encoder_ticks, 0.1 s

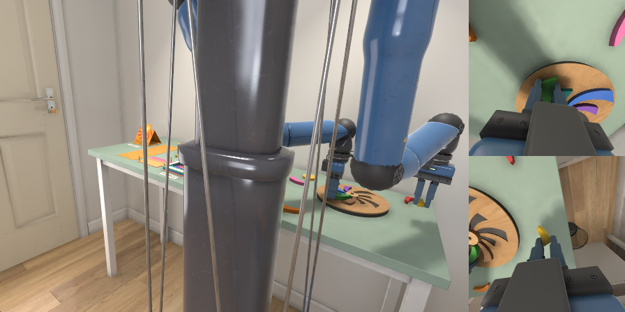R joints 36 0 111 0 -111 -18, 359 -418 77, 0 0 -100, -31 -95 0, 16. L joints -51 23 71 0 -94 135, 394 -172 32, 0 0 -100, 99 -11 0, 23. Torso joints 721. Base. Camera -483 -134 379, 90 34 -28, 37 -93 6
2459,2045,3311,2050,787,1841,16,1466,2315,2856,2046,975,3583,23,721,0,0,2048

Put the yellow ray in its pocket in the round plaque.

2459,2045,3311,2050,787,1841,13,1466,2316,2853,2046,978,3583,20,721,0,0,2048
